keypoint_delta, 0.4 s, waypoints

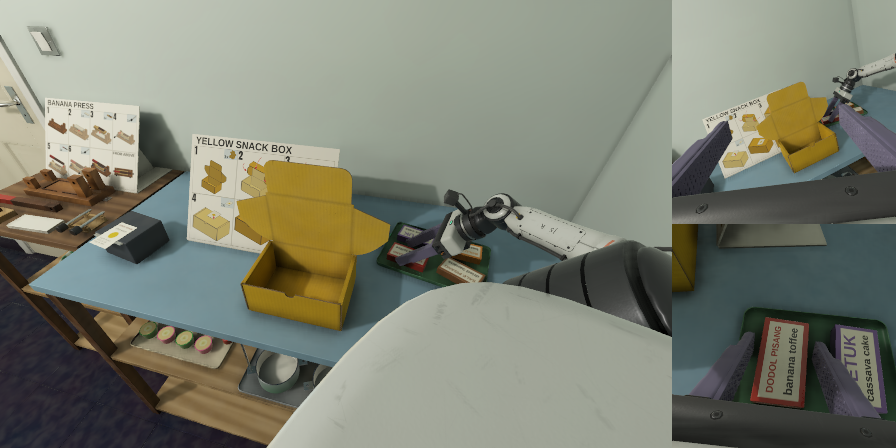R 187 541 585, -60 73 34, 49 0 87, 70. L -347 164 52, 53 7 84, 83 15 -54, 128. Base. Head -55 38. Camera 572, 0 61 79, 100 0 0

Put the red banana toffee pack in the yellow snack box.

R500500500520500535480500465 L500501501500500500499500500 B501500500
